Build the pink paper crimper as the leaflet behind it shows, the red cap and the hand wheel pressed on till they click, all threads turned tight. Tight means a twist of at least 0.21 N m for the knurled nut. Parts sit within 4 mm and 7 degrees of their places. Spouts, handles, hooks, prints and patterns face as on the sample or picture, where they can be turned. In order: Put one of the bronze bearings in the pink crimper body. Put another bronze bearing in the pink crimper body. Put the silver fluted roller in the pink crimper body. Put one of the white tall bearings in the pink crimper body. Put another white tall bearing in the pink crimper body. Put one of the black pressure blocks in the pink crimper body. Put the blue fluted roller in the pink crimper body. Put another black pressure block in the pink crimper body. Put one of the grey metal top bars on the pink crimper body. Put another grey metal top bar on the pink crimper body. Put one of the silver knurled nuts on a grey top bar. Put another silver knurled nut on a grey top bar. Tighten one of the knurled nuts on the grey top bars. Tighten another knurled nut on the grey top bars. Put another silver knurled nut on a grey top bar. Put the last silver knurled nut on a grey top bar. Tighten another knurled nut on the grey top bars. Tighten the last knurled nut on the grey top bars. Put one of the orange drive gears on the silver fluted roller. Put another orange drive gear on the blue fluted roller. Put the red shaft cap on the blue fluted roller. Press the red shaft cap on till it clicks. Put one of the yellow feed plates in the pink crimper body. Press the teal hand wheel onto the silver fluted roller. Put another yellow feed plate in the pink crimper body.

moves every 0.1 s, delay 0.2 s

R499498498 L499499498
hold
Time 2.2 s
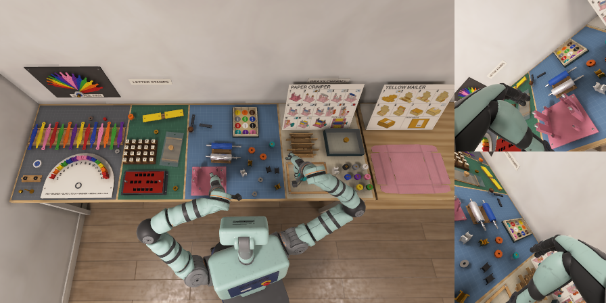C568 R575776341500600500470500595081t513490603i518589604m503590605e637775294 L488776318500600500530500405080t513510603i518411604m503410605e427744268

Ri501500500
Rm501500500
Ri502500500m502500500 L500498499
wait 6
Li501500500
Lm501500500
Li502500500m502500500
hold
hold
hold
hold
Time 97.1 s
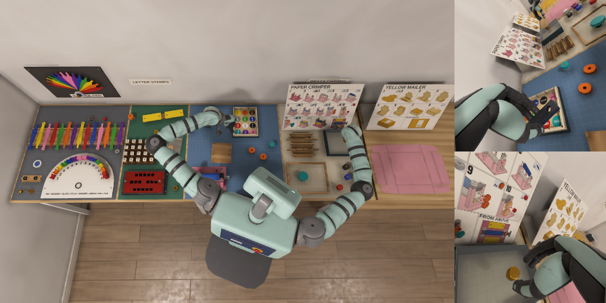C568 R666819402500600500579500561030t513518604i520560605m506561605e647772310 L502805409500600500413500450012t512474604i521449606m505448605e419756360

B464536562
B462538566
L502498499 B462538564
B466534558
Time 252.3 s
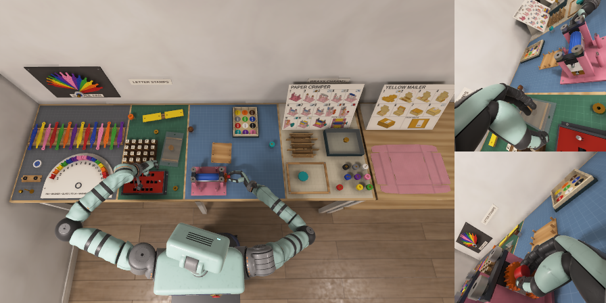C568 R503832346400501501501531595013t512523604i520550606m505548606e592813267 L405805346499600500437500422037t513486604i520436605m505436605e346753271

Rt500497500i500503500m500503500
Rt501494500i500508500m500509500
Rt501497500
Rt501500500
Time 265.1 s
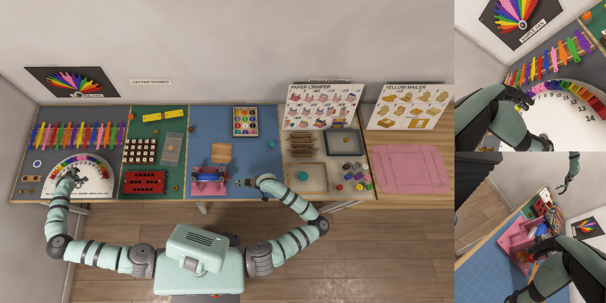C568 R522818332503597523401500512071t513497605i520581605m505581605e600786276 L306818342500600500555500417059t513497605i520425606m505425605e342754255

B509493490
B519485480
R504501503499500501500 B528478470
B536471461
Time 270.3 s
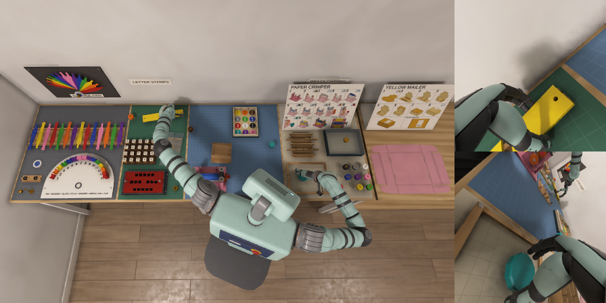C568 R609847351511597520414500551071t513497605i520581605m505581605e653804265 L415850455499600500518500402048t513491605i520430606m505431606e423777364

Lt500499500i500500499m500501500
Lt500490499i500502499m500505499
Lt501481497i499506499m500509498
Rt500502500i500497500m500497500 Lt502478496i499510499m500510497
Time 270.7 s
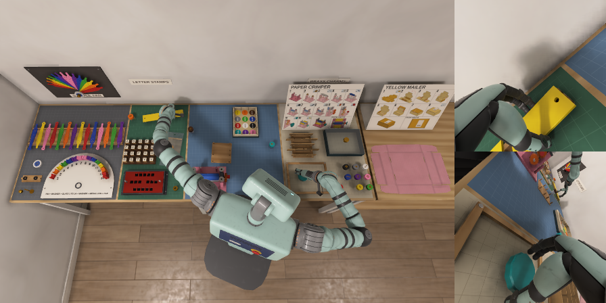C568 R609847351511597520414500551071t513497605i520581605m505581605e653804265 L415850455499600500518500402046t513492605i520433605m505433605e423777364

R500500498t500504500i500495500m500495500 Lm500511497
R500501497i500495500m500495500 Lt501479496i499511499m500512497
Rt500504500i500495500m500495500
R501499499t500504500i500495500m500495500
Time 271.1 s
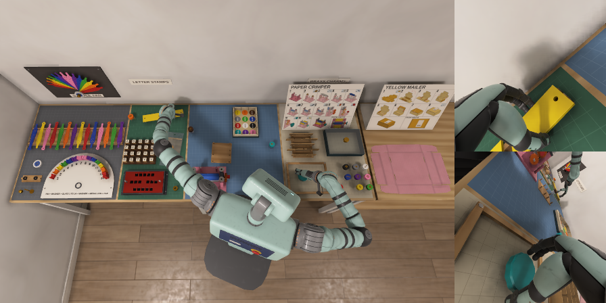C568 R609847351511597520414500551066t513499605i520578605m505579605e653804265 L415850455499600500518500402042t513489604i520433605m505434605e423777364

Ri500495500m500495500
Rt500504500i500495500m500495500
Ri500495500m500495500
Rt500499500i500499500m501500500
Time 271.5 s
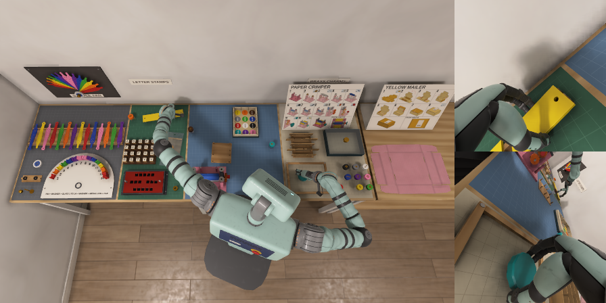C568 R609848350511597520414500551056t513504605i520572605m505572605e653804265 L415850455499600500518500402042t513489604i520434605m506434605e423777364

Rt500511500i499495500m500496499
Rt501524498i499490499m500491498
R500497499t502532495i499485498m499486497 L500496498
R500491499 L500489498
R500483499499501500500t502531494i498483498m500484497 L501481499
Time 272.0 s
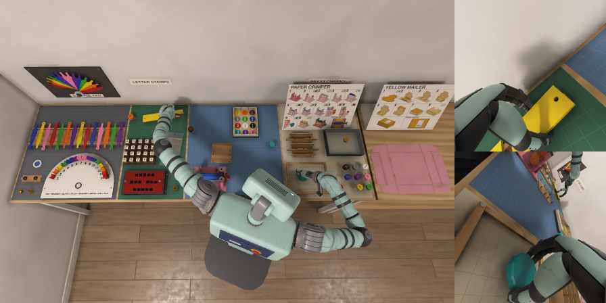C568 R609848350511597520414500551052t513506605i520570605m505570605e653804265 L415850455499600500518500402042t513489604i520434605m506434605e423777364

R501474499498503500500e505488506 L501469499500502500500
R500468499496505501500 L501460498500504500500
R500473499493509502500 L508456495500509500500
R501481500490512503500 L516458491500514499500
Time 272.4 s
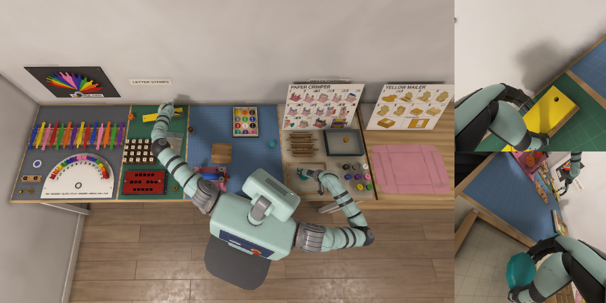C568 R609841350512598518415501552050t513507605i520570605m505569605e655800266 L415842455499600500517500401042t513489604i520434605m506434605e421772362

R501488501489514504500 L530469484499516499500
R501491501489514504500 L543481477499517500500
R501492501489514504500 L548486475500518500500
R501491501490514505500 L550487474500518499500
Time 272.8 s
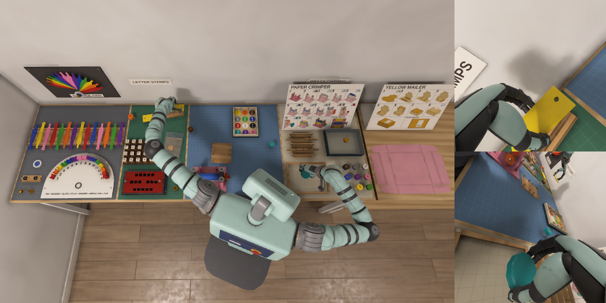C568 R609832350509600502425505566050t513506605i520570605m505569605e657793271 L422826451500600500498500400042t513489604i520434605m506434605e416763357

R501491501491513506500 L550488474499518499500
R501492501491513507500 L549488474499518499500
R501492502491513507500 L549487474500518499500e501490498
R502493503492513508500 L550487474500518499500e502492500
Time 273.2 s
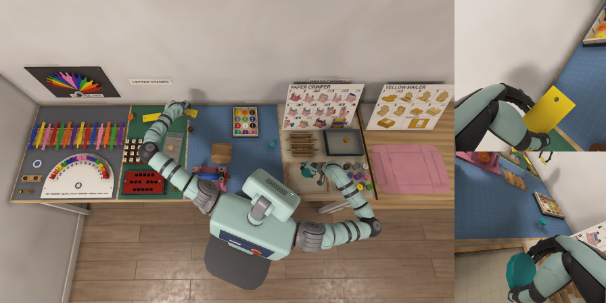C568 R609829351500599485440512579050t513506605i520570605m505569605e658789275 L444821440499600500472500404042t513489604i520434605m506434605e413756351

R502493503493513510500 L550487474499518500500
R502493504494513511500 L549488474499518500500
R501493504495513511500 L550488475499518499500
R501494503496513511500 L550488475499518499500
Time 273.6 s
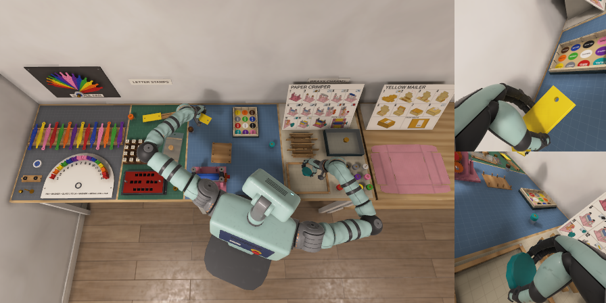C568 R609826352483595474455516588050t513506605i520570605m505569605e658786276 L465815429499600500447500415042t513489604i520434605m506434605e414753350

R502494503496513511500 L549487475500518499500
R502494503496513512500 L548488474500517499500
R501494504496513512500 L546488476499516500500
R501494504496512512500 L542489478499515500500
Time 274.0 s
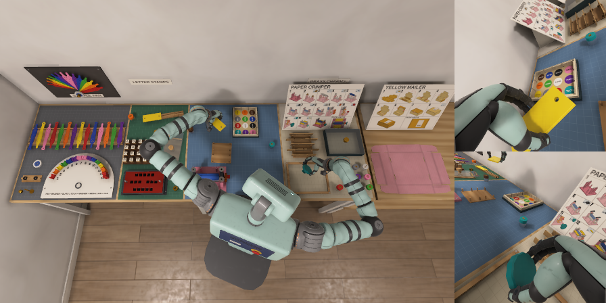C568 R609824354462588473471516594050t513506605i520570605m505569605e658786275 L487811418499600500426500433042t513489604i520434605m506434605e416754354

R501495503496512512500 L532491483500512499500
R501495503496513511500 L520493489500508499500
R500494503496513511500 L509496494
R500494503496512512500 L502498497
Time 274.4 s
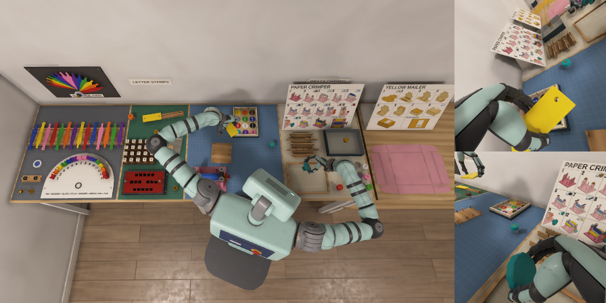C568 R609821356441577477486519597050t513506605i520570605m505569605e658787272 L505806409499600500413499450042t513489604i520434605m506434605e421756361

R500494503496512512500
R500495503496513512500
R500495503496513512500
R500494502495513512500
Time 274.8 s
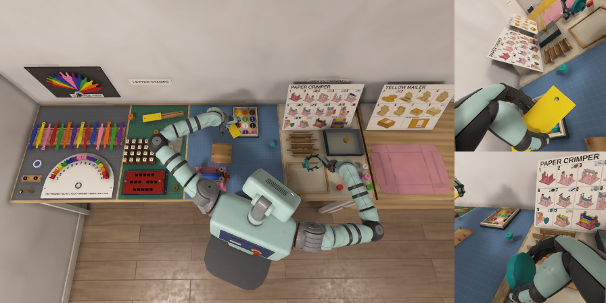C568 R609819358424564485502524597050t513506605i520570605m505569605e658788270 L507806408500600500412500453042t513489604i520434605m506434605e422757362

R500494502495512511500
R500495503496512511500
R500495503496513512500
R500494502496513512500
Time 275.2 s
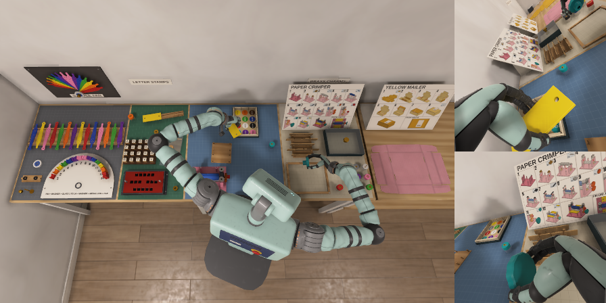C568 R609817360413548497515533593050t513506605i520570605m505569605e658788267 L507806408500600500412500453042t513489604i520434605m506434605e422757362

R499494502496513512500
R499494502496512512500
R499495502496511511500
R499496502497510509500
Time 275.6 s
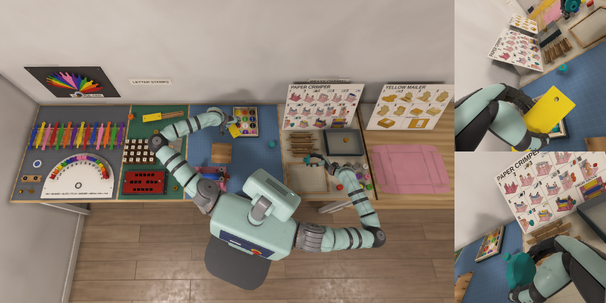C568 R609814363406532513527542587050t513506605i520570605m505569605e659787263 L507806408500600500412500453042t513489604i520434605m506434605e422757362

R499497501498506505500
R499498499
hold
hold
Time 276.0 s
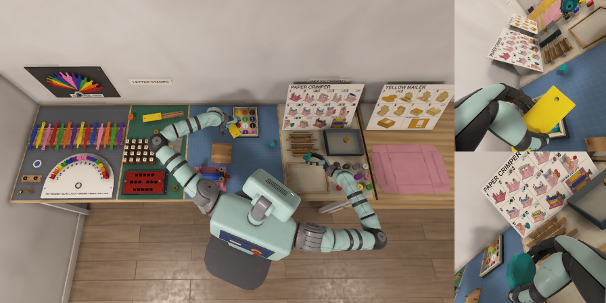C568 R608813364405520525532550580050t513506605i520570605m505569605e659786262 L507806408500600500412500453042t513489604i520434605m506434605e422757362

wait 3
R499498499 L499499499
hold
R499499499
hold
hold
B498502502
B491507510
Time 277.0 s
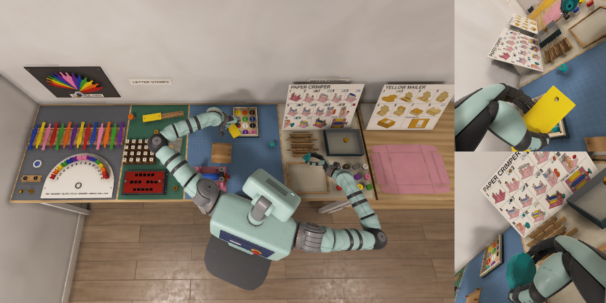C568 R608813364405520525532550580050t513506605i520570605m505569605e659786262 L507806408500600500412500453042t513489604i520434605m506434605e422757362

B481514520
Rt503531494m500485496 B471522530
B462528539
B456532545
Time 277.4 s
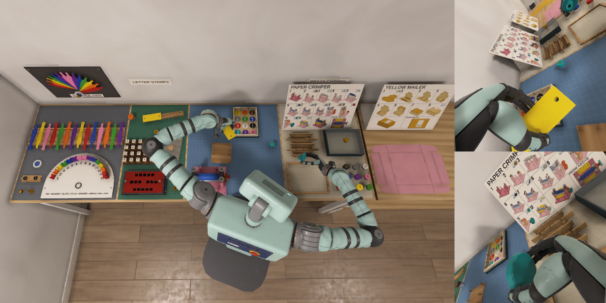C568 R599813365404520521528551581050t513506605i520570605m505569605e655786263 L496806404499600500414499449042t513489604i520434605m506434605e415757356

B452535549
B450536552
B450536552
B453534549
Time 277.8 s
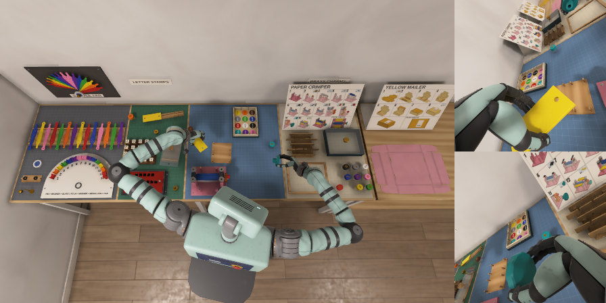C568 R563812360402520507517550585050t513506605i520570605m505569605e635786268 L455806384500600500422500438042t513489604i520434605m506434605e385757328

B457531545
B463526538
B472521529
R504500501 B482514519
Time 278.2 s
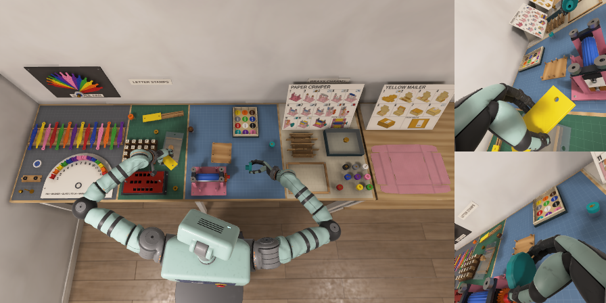C568 R528812351402521493504550586050t513506605i520570605m505569605e612786271 L418806359500600500432500427042t513489604i520434605m506434605e356757292

B492506509
hold
L503499502
hold
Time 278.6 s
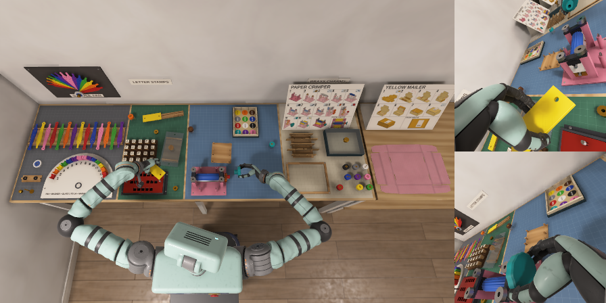C568 R517812346403520488500550587050t513506605i520570605m505569605e602787271 L406806349500600500436500423042t513489604i520434605m506434605e346757276

hold
hold
hold
hold
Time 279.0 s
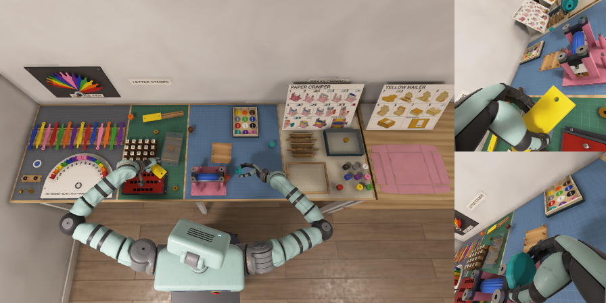C568 R518813347403520488500550586050t513506605i520570605m505569605e603786271 L407806350500600500436500424042t513489604i520434605m506434605e346757276

hold
R500505499 Lt502479496i500510499m499512497
R499512497
R497522497500499500500
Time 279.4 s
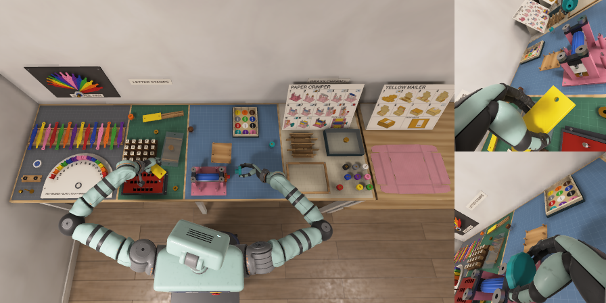C568 R518813347403520488500550586050t513506605i520570605m505569605e603786271 L407806350500600500436500424042t513489604i520434605m506434605e346757276

R497530497
R497535498
R497537498
R497535498
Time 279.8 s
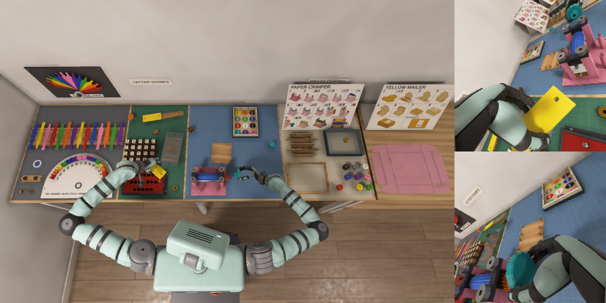C568 R517822346403520487499550586050t513506605i520570605m505569605e601793271 L407806350500600500436500424042t513489604i521434605m505434605e346757276

R497531499
R494522499
R492512499
R494504499
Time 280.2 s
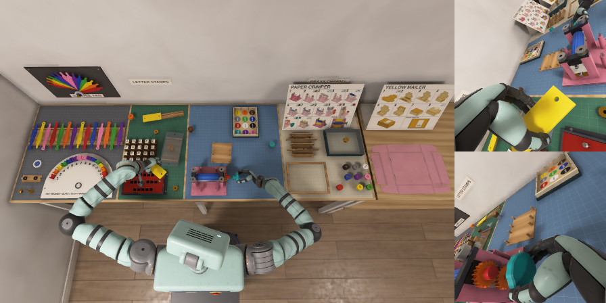C568 R515840346403520487499551586050t513506605i520570605m505569605e597804270 L407806350500600500436500424042t513489604i521434605m505434605e346757276

hold
hold
hold
R499499498501500501500
